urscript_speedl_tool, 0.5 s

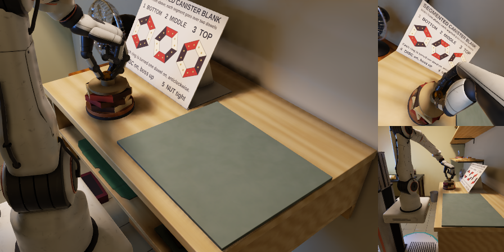R -234 537 1041, 1 100 0, 87 0 50, 16, tips 19 46 176, 34 83 178, 8 83 178, -15 61 79, -31 59 72. Base. Camera 661, 1 57 82, 100 -2 0

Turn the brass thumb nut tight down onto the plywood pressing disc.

speedl(in_tool([0.000, 0.005, -0.006, -0.01, 0.00, -0.01]), a=5)
rq_move(254)
set_thumb([0.000, 0.000, 0.000])
set_index([0.000, 0.000, 0.000])
set_middle([0.000, 0.000, 0.000])
set_ring([0.000, 0.000, 0.000])
set_little([0.000, 0.000, 0.000])
set_base([0.000, 0.000, 0.000])
